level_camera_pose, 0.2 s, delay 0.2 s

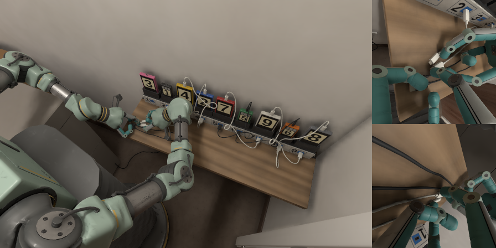R -215 894 484, -67 73 11, -72 -68 12, 31, tips 0 28 102, 18 10 146, -19 10 147. L -268 886 488, 67 73 11, 72 -68 12, 10, tips 0 0 147, 16 -10 108, -17 -10 109. Base. Camera 1705, -4 88 48, 100 5 0
R446724371433573511428432512031t500500500i500500500m500500500 L433721372567573511572432512010t500500500i500500500m500500500 B500500500

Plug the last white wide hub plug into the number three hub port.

Ri501500500 L432723372568573511572432512010t500499500i500500501
